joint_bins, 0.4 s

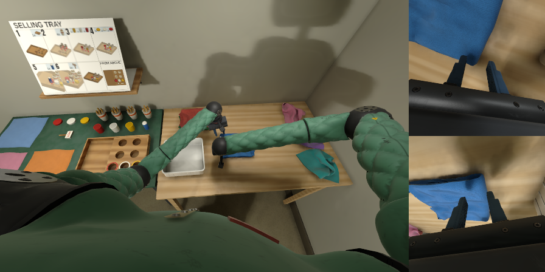R joints 69 22 -119 109 34 -75 90, 578 5 850, 37 -9 -92, -27 94 -20, 36. L joints 19 15 -33 93 34 -94 55, 704 52 851, -1 -23 -97, -35 91 -22, 38. Torso joints 932. Base. Camera 133 17 1678, 53 13 -84, 23 -97 0

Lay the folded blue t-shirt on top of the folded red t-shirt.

125 127 130 124 128 126 132 91 130 127 126 123 129 130 122 87 128 128 129 128
